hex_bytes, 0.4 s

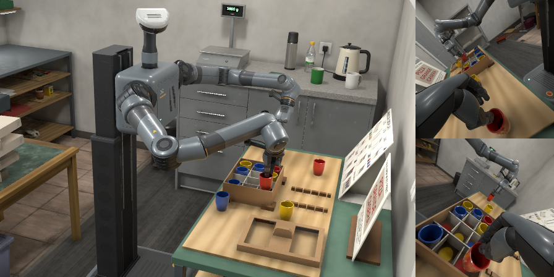R 251 751 1561, -4 100 8, 28 -6 96, 0, tips 16 40 123, 24 52 125, 6 51 124, -14 43 56. L 344 777 2011, -7 100 -1, 32 3 95, 25, tips 17 -26 124, 25 -67 125, 6 -67 124, -13 -40 67. Base. Camera 878, 2 37 93, 100 -5 0

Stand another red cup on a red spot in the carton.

7F17E79E27C680278FFFC800800800800800800800800800800800800800800800800800800BE5800800800800800800800800800800800800800800800
